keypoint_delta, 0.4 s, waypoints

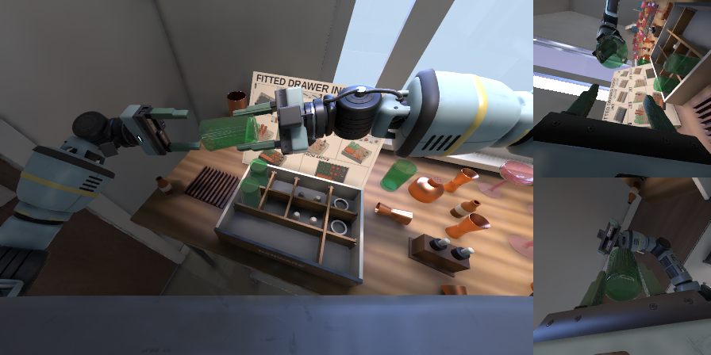R -48 218 287, -98 19 1, 11 61 -78, 55. L -181 263 343, 100 0 0, 0 100 0, 79. Base. Head 0 52. Camera 493, 0 79 62, 100 0 0

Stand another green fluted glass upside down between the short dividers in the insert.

R515454519533619491567592508 L500500500500500500500500500 B500500500
